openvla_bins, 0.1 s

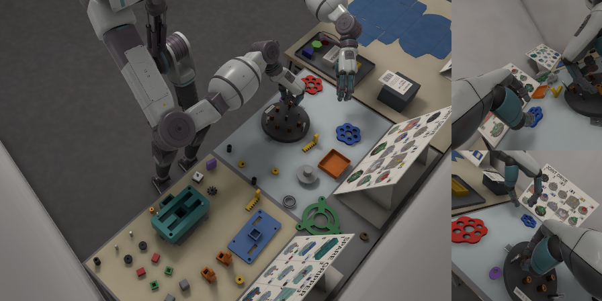R 248 -184 1735, 1 57 82, 87 40 -28, 0, tips 22 44 153, 24 73 155, 9 56 78. L 433 -213 1697, -4 88 47, 0 -47 88, 30, tips 21 -33 153, 30 -83 155, 6 -83 155. Base. Camera 2249, 3 -56 -83

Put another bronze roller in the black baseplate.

128 128 128 128 128 128 0 128 128 128 128 128 128 128 128 128 128 128 128 128 128 128 64 128 128 128 128 128 128 128 128 128 128 128 128
